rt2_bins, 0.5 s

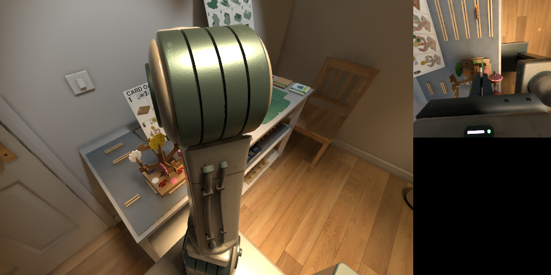R 386 -170 260, 0 -1 -100, -100 -1 0, 3. Base. Camera -18 93 684, 51 -50 -70, -70 -72 0

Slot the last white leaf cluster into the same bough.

0 127 219 127 128 128 128 255 128 128 128
